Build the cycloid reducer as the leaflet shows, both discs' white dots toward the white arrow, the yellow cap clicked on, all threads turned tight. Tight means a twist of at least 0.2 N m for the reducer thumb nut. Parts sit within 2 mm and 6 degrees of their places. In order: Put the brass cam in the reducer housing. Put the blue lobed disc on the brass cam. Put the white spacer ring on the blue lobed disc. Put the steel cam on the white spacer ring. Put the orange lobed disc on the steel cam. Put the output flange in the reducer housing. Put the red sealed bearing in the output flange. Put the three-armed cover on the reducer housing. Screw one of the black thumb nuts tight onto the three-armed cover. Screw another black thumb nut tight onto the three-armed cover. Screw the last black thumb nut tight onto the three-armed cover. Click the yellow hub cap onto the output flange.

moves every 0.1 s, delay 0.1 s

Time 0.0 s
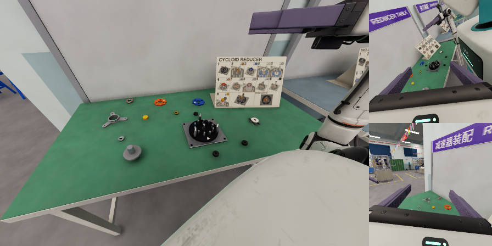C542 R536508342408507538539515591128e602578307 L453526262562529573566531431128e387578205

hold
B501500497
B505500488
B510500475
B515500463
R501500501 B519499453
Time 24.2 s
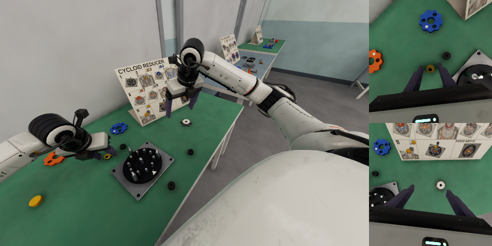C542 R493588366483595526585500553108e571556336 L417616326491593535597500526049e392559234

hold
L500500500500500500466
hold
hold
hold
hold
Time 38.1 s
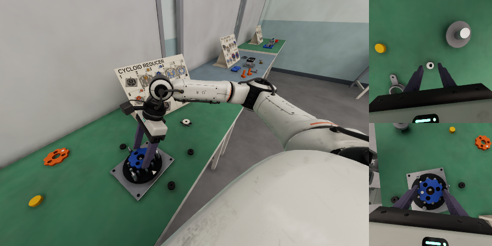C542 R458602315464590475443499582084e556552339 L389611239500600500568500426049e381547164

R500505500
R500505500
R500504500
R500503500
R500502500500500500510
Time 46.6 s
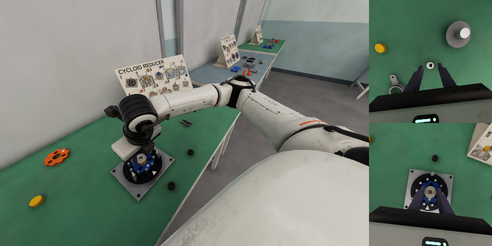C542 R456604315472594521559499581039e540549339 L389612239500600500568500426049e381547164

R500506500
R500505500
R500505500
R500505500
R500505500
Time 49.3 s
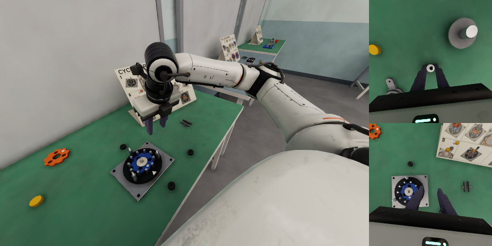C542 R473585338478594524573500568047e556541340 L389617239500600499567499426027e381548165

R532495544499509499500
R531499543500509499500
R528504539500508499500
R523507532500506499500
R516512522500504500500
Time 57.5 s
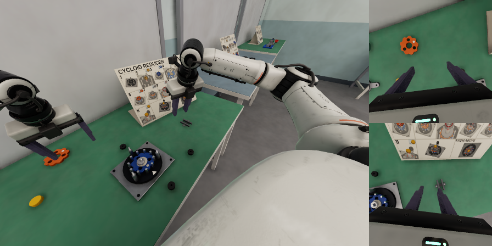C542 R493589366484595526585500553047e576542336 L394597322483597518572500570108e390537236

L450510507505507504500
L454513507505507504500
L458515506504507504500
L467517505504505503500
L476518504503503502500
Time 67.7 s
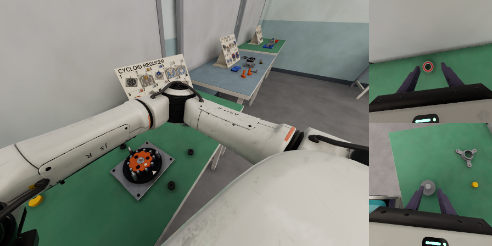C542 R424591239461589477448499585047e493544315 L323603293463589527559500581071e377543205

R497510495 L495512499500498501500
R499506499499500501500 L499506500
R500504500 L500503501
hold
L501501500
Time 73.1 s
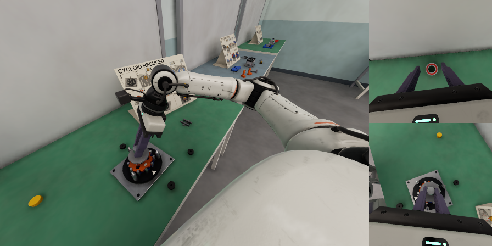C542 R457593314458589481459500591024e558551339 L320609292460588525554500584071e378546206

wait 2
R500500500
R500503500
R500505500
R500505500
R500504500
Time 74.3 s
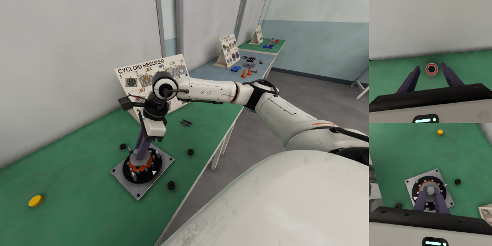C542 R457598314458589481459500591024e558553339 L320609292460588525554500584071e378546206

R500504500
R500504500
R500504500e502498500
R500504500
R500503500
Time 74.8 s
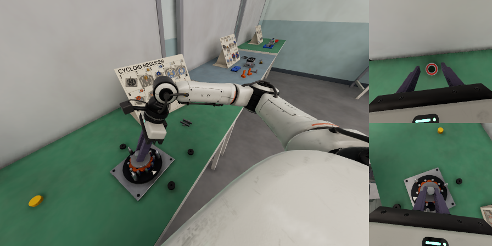C542 R457601314458589481459500591024e559554338 L320609292460588525554500584071e378546206

R500503500
R500502500500500500510
R500501500500500500508
hold
hold
hold
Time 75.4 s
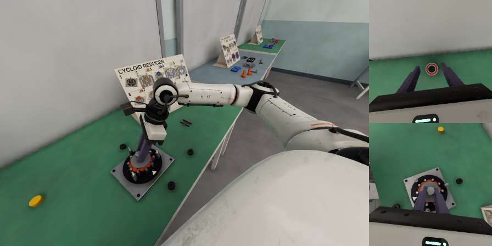C542 R457602314457588481459500591024e559554338 L320609292460588525554500584071e378546206

hold
hold
hold
R500487500 L500505501
R501475500500499500500 L501510502
R505474501500497499500 L501513501
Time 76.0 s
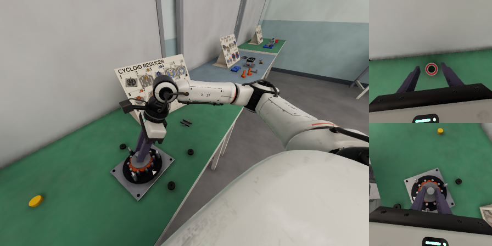C542 R457598314457588481459500591032e559553338 L320611292460588525554500584071e378546207

R510480502501495497503 L500512501
R521487506503491494500 L500509501501500499500
R532494509504487492509 L500507500501500499464
R543500512506483491500 L500503499500500500500
R550505515508480490516
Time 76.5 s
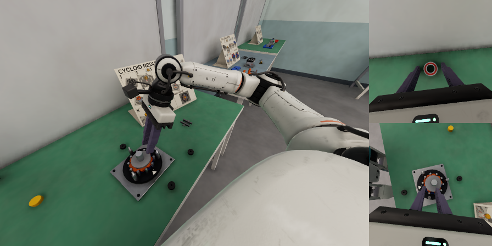C542 R468590317469593480444500583038e561547339 L320616292461588526554499584071e378549207

R554510517509478489500
R554515517510478489500 L500500500
R551521517511478490500
R545525515511479491500
R534527512509483493500
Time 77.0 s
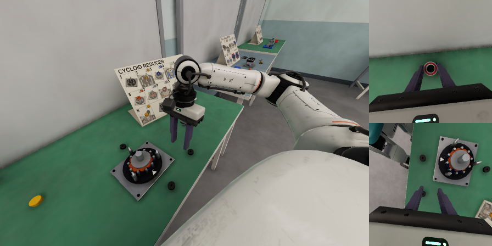C542 R496598326493599491416499554048e573546336 L320616292461588526554500584046e378549207

R523526509507487495500
R513521505505492497500
R505514502
R501508500501499500500
R500504500
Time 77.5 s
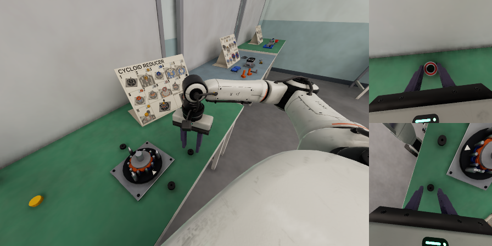C542 R505609330500600500408500539048e580548334 L320616292461588526554500584046e378549207

R500502500
hold
hold
hold
L501490501500501500500
L503479501500502500500
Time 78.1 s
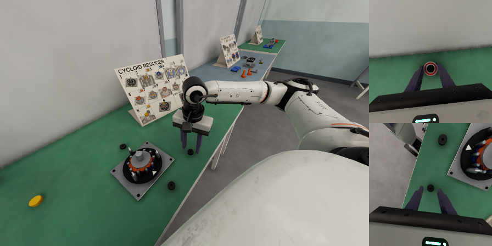C542 R505610330500600500408500538048e580549334 L320616292461588526554500584046e378549207

L512471502500504500500
L522469503500506500500
L533468506500508500500
L543471508500510500500
L548476508500510500500
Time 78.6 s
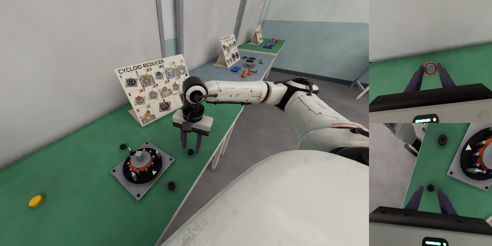C542 R505610330500600500408500538048e580549334 L329601294463588529562500579046e377543203

L550479509500510499500
L552483509499511499500
L554485509499511499500e499492502
L555487510500510499500e501492505
L554489510500510499500e501494508
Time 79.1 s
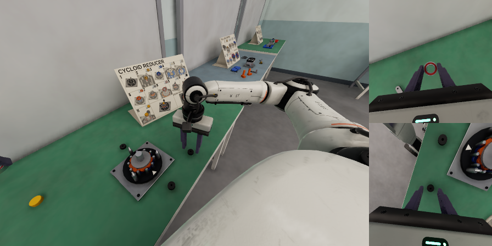C542 R505610330500600500408500538048e580549334 L357590299469588536576500565046e376540200

L554492509499510499500e502495512
Re501497500 L554492509500510499500
L555493509500511500500
L555493509500511500500
L555495509500510500500
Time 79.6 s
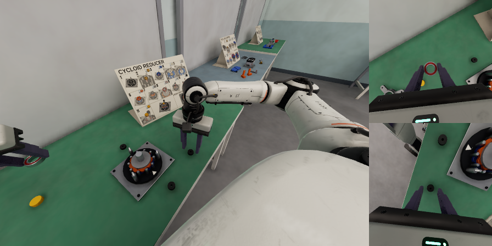C542 R505610330500600500408500538048e580549334 L387585304477588541587500549046e377537206

L555496510500510499500
L555497509500510499500
L554498509500511500500
L554499509500511500500
L555500509500510499500
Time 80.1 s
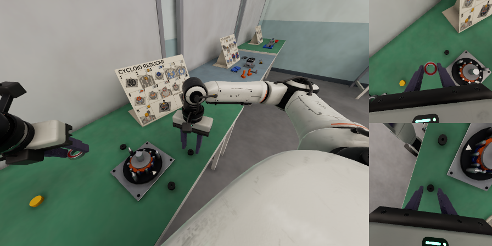C542 R505611330500600500408500538048e580549334 L417584309485588545595500531046e382536220

L555502509500510500500e517495531
L554504508500510500500
L550506507500509499500
L544508507500508499500
L534511506500506500500
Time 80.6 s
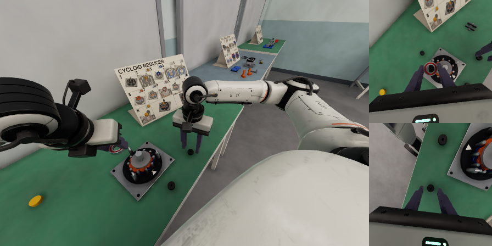C542 R505610330500600500408500538048e580548334 L446585314493588546599500513046e391534237

L524513504500503500500
L513512502
L504510500
L500507499
L500504500
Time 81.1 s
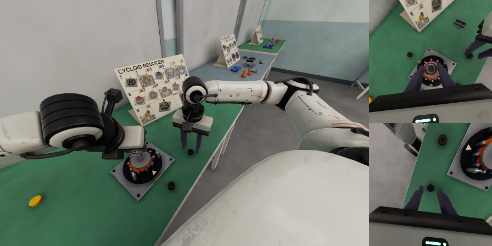C542 R505610330500600500408500538048e580548334 L458591315496588546600500508046e397537244

hold
L500500500
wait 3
L500501500
L500502500
L500503500
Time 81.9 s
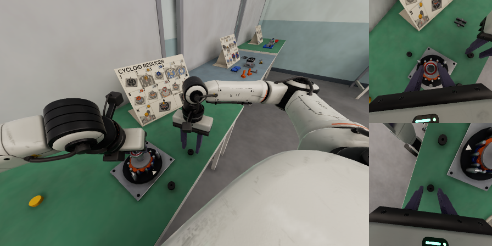C542 R505610330500600500408500538048e580548334 L457592315496588546600500508046e397537244

L500504500
L500505500
L500506500
L500506500
L500506500
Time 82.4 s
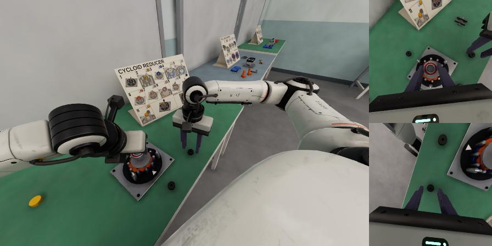C542 R505610330500600500408500538048e580548334 L458595316496588547600500508046e397539244

L500505500
L500505500
L500505500
L500505500
L500505500
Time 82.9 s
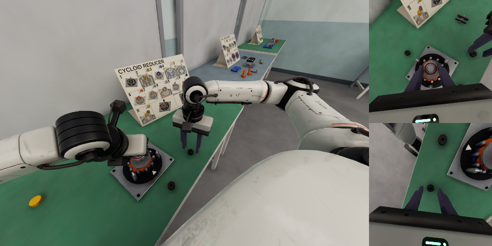C542 R505610330500600500408500538048e580548334 L458598316496588546600500508046e397541244

L500505500
L500505500
L500505500
L500505500
L500505500
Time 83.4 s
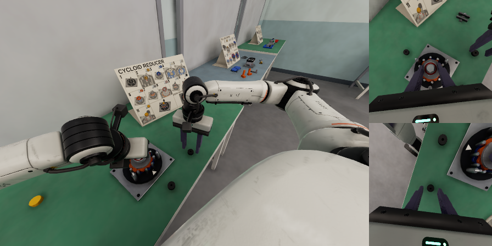C542 R505610330500600500408500538048e580548334 L457601316496588546600500508046e397542244

L500504500
L500502500
L500501500500500500510
L500501500500500500508
hold
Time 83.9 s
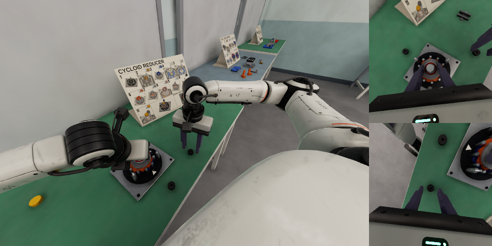C542 R505610330500600500408500538048e580548334 L458602316496588547600500508046e397543244

hold
hold
hold
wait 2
L499487499
L496475498500499500500
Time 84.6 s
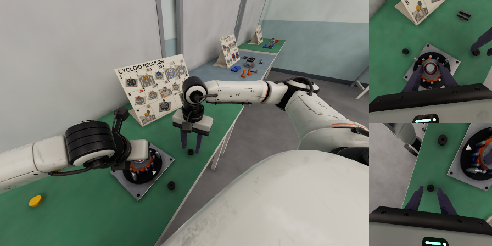C542 R505610330500600500408500538048e580548334 L457603316496588547600500508054e397543244

L489468494500497500500
L481468489499495500504
L471470484498493500500
L463473480498493500507e481483473
L458478477498493499500e478488466
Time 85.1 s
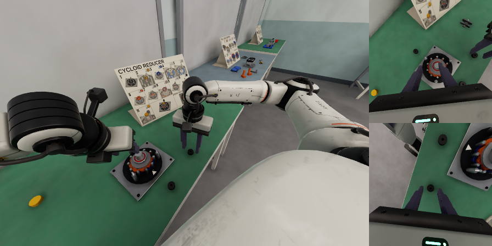C542 R505610330500600500408500538048e580548334 L449587311493589545599500515054e392535238

L456483475498493499511e479493463
L455488474498492500500e481496462
L455491474498492500504e483498460
L455494474498493500500
L454495474498493500503
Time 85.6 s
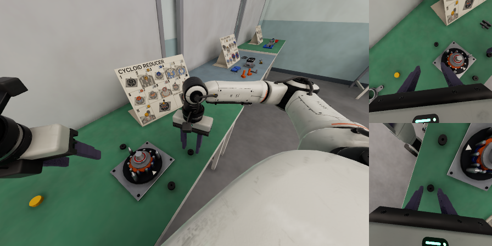C542 R505610330500600500408500538048e580548334 L425578297488590541596499529069e381531217

L453497474498492500500
L453500474498492500504
L454502474499493500500
L454504473499493500503
L454506473498492500500
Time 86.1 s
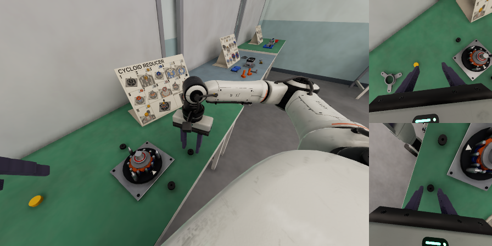C542 R505610330500600500408500538048e580548334 L400577283484591537591499541076e376534194

L454508474498492499500e503501465
L455510475498493499500e504502467
L455512475499493500500
L456515475499492500500
L457518475498492500500
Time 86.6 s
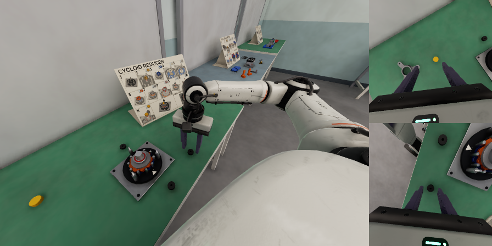C542 R505610330500600500408500538048e580548334 L375582268480593532585499553079e378537174

L458522476498492500500
L460526477499493500500
L466529480499493499500
L472532483499494500500
L480531489499496500500
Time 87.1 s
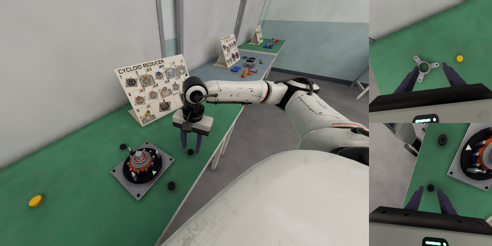C542 R505610330500600500408500538048e580548334 L353595256478594527576499565079e381540164

L488527493500497500500
L494519496
L498512498
L499506500
L500503500
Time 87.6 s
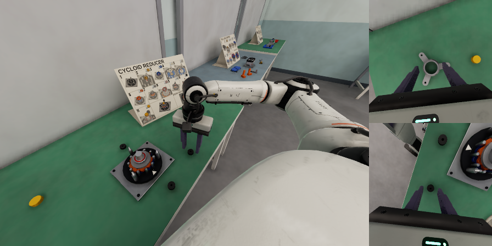C542 R505610330500600500408500538048e580548334 L346607252477594525573500568079e381542162

L500502501
hold
hold
hold
L501504501
L501509502
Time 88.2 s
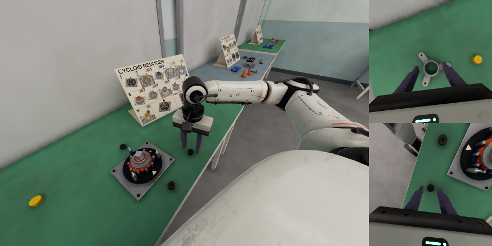C542 R505610330500600500408500538048e580548334 L346608252477594525573500568079e381543162

L500511501
L500511500
L500509500
L500506500
hold
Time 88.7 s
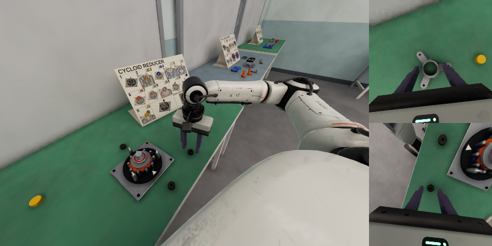C542 R505610330500600500408500538048e580548334 L347614253477594525573500568079e381544163

L500501500
L500500500500499500467
hold
L500500500500500500500
hold
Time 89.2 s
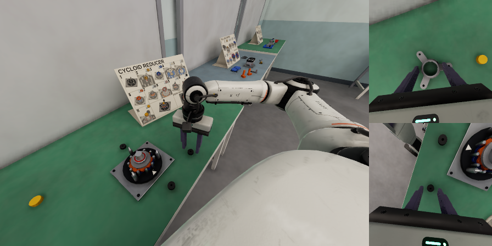C542 R505610330500600500408500538048e580548334 L347614252476594525572500569079e381544163

L500500500
hold
hold
hold
L500490501
L503479502500501500500
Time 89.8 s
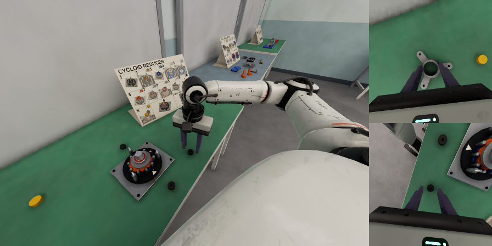C542 R505610330500600500408500538048e580548334 L347614252476594525573500569057e381544163

L511471506500502500500
L520468511500503500500
L530469517500503500500e495492511
L538472522500504500500
L543477525500504500500
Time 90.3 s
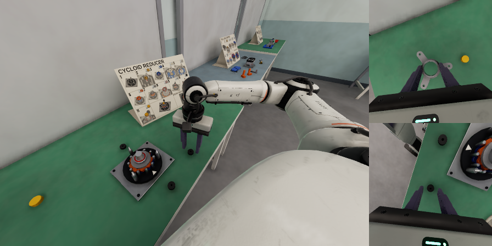C542 R505610330500600500408500538048e580548334 L355600257477594526575500566057e380541165

L545481526500504499500
L546484526500504499500
Re501500500 L547486526500504500500e494493534
L547488527500504500500
L547490527500504500500
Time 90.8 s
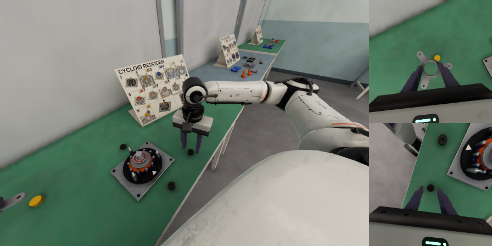C542 R505610330500600500408500538048e580548334 L380590271479594528580500560057e377539180

L547491527500504499500
L547493527500504499500
L548494527500504500500
L548495527500504500500e510492548
L548496527500505500500e513490546
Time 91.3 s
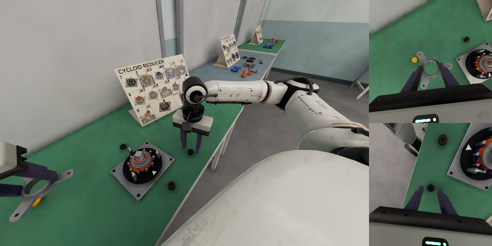C542 R505610330500600500408500538048e580548334 L406585286481594529584500554057e377536206

L548498527501505499500
L548499527501504499500
L548500527501504500500
L548501527501504500500
L547503526500504500500
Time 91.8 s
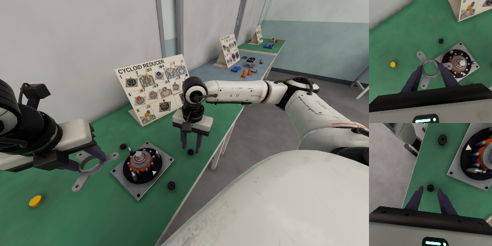C542 R505610330500600500408500538048e580548334 L432584301483594530588500547057e388532232

L544506524500504500500
L539508522501504499500
L531511517
L521513512
L511513506
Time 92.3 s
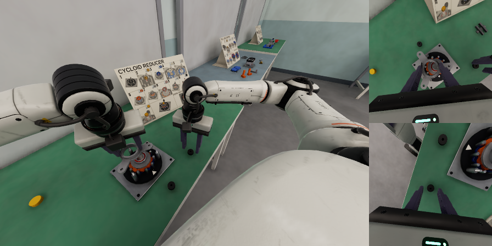C542 R505610330500600500408500538048e580548334 L454588313486594531591500542057e403533250

L504511502
L500507500
L500503500500501500500
L500501500
hold
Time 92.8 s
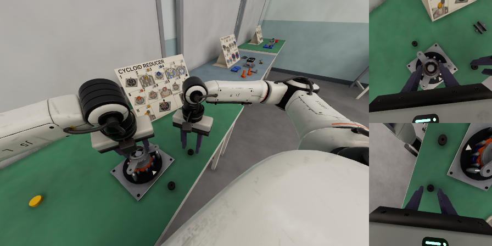C542 R505610330500600500408500538048e580548334 L457593315486594531591500541057e405536251

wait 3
L500501500
L500503500
L500504500
L500504500
L500505500
